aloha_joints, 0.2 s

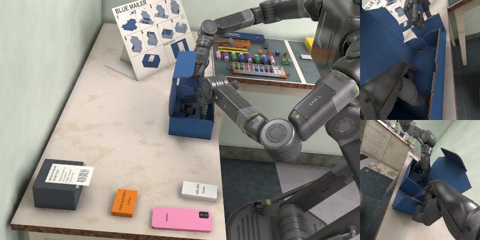R joints 48 54 -65 88 120 -51 -73, 445 -183 877, 5 31 -95, 17 93 31, 15, tips 19 28 104, 16 73 108, 6 44 74, -10 40 66, -21 39 59. L joints 45 28 -63 96 50 -57 1, 452 24 837, 0 0 -100, -57 82 0, 50, tips 14 -2 124, 14 -92 126, 6 -44 73, -10 -40 65, -21 -40 58. Torso joints 344. Base. Camera 497 1343 1694, 0 -84 -55, -99 -6 9
[0.786, 0.495, -1.105, 1.675, 0.881, -1.000, 0.023, 0.52, 0.014, -0.002, 0.124, 0.014, -0.092, 0.126, 0.006, -0.044, 0.073, -0.010, -0.040, 0.065, -0.021, -0.040, 0.058, 0.845, 0.947, -1.130, 1.539, 2.099, -0.885, -1.281, 0.16, 0.019, 0.028, 0.104, 0.016, 0.073, 0.108, 0.006, 0.044, 0.074, -0.010, 0.040, 0.066, -0.021, 0.039, 0.059, 0.344, 0.000, 0.000, 0.000]

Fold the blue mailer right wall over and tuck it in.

[0.767, 0.495, -1.119, 1.653, 0.875, -0.985, 0.009, 0.57, 0.015, 0.000, 0.125, 0.015, -0.095, 0.126, 0.006, -0.044, 0.072, -0.010, -0.040, 0.064, -0.021, -0.040, 0.058, 0.765, 0.961, -1.043, 1.455, 2.232, -0.952, -1.448, 0.20, 0.016, 0.024, 0.106, 0.016, 0.072, 0.108, 0.006, 0.044, 0.074, -0.010, 0.040, 0.066, -0.021, 0.039, 0.059, 0.343, 0.000, 0.000, 0.000]
